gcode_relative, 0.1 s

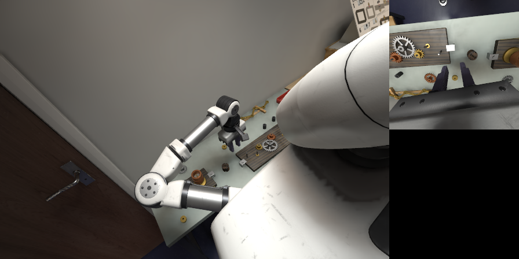R 546 -98 123, -1 -1 -100, -7 100 -1, 29. Base. Camera 148 202 746, 68 -26 -68, -56 -79 -26

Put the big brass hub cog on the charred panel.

G91 G1 X4.7 Y22.0 Z0.1 A-0.1 B-0.1 C0.1 S29.0
